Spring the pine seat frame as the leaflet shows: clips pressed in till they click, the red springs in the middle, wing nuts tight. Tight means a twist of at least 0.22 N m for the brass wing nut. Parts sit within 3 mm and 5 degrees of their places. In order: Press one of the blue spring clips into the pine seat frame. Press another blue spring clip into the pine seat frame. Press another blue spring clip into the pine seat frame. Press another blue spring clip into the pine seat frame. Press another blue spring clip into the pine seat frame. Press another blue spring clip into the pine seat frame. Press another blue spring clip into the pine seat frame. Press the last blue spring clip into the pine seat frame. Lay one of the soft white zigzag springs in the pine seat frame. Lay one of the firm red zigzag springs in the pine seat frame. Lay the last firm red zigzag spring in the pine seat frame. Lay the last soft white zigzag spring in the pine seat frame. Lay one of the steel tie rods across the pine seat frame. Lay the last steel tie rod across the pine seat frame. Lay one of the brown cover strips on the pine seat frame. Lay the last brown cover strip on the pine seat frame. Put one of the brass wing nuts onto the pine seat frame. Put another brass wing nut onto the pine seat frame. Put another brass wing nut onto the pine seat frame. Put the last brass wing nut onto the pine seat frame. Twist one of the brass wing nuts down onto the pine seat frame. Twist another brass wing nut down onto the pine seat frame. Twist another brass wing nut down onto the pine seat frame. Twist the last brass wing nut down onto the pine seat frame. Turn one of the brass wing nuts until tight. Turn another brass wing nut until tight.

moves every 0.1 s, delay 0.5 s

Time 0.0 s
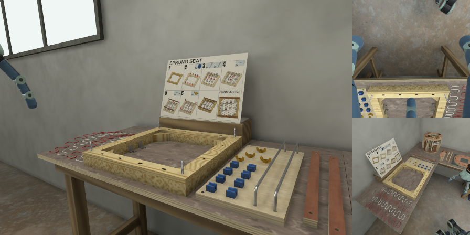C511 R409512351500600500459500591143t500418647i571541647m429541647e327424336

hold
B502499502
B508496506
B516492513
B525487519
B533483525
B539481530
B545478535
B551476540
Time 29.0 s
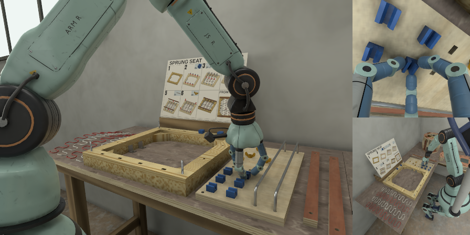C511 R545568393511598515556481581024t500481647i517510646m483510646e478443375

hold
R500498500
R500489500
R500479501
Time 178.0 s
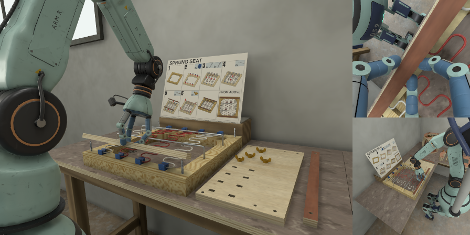C511 R461550416474591468551541576027t500475646i516511645m484511644e447432382

R500500499507500495500t500509497i500494499m500495499
R500502500
R500503501
R500504500t500507497i497497498m503497498
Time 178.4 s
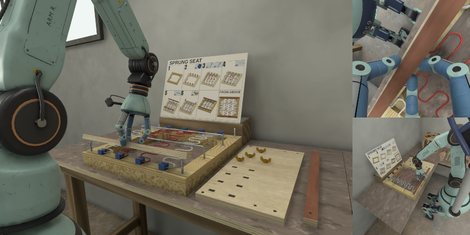C511 R461550416483596479554527580027t500475646i516511645m484511644e443428375

R500504500
R500503500
hold
hold
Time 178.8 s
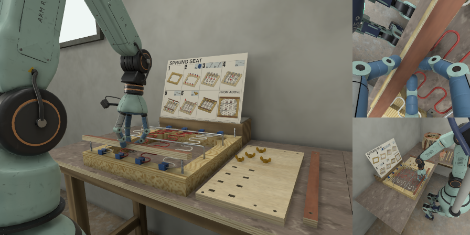C511 R461551416487598485555519581027t500475646i516510645m484511644e441427371

hold
hold
R500502500499501500500
R500505500t500507498i498496499m502495499
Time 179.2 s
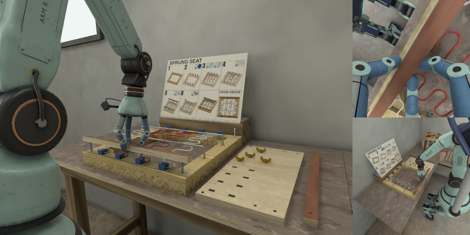C511 R461552416487598485555520581026t500475646i515511644m485511644e441427372

R500507500
R500507499
R500506500
R500506500
Ri500496499m500495499
hold
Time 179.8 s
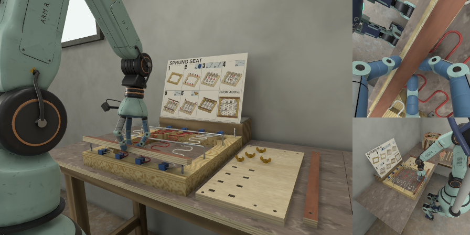C511 R461553416487598484556520581026t500475646i515511644m485511644e442428374

R500502500
hold
R500500500i502496500m499495500
R500495500
